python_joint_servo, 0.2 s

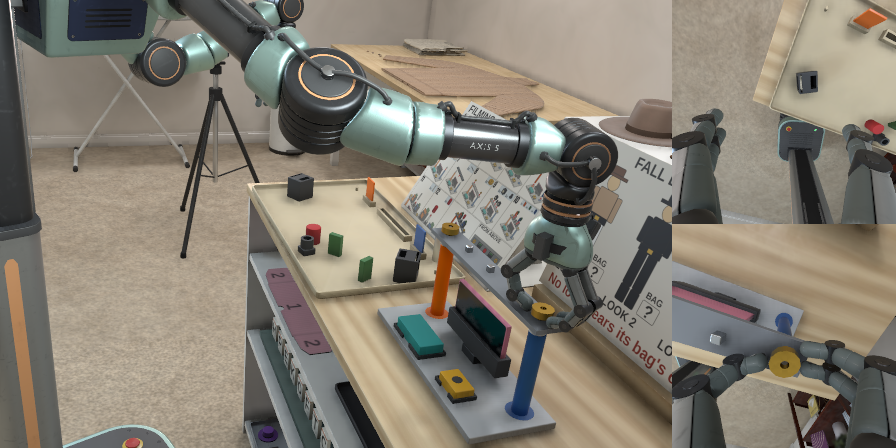R joints 20 58 50 52 -86 53, 411 -701 171, 0 0 -100, 7 -100 0, 31, tips 0 -25 129, 12 24 131, -12 23 131. L joints 32 -8 83 -7 -115 91, 567 183 218, 0 0 -100, 0 -100 0, 126, tips 0 75 145, 12 -74 147, -12 -74 147. Torso joints 846. Base. Camera -320 -1138 643, 58 70 -41, 79 -61 8
right.servo_j([0.351, 1.005, 0.876, 0.914, -1.507, 0.932])
right.gripper.move(0.031)
right.move_thumb(0.000, -0.025, 0.129)
right.move_index(0.012, 0.024, 0.131)
right.move_middle(-0.012, 0.023, 0.131)
left.servo_j([0.566, -0.136, 1.453, -0.125, -2.013, 1.590])
left.gripper.move(0.126)
left.move_thumb(0.000, 0.075, 0.145)
left.move_index(0.012, -0.074, 0.147)
left.move_middle(-0.012, -0.074, 0.147)
torso.move(0.846)
base.move(0.000, 0.000, 0.000)

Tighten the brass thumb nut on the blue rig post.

right.servo_j([0.339, 1.011, 0.885, 0.927, -1.506, 0.447])
right.move_thumb(0.000, -0.024, 0.129)
left.servo_j([0.565, -0.136, 1.454, -0.125, -2.013, 1.590])
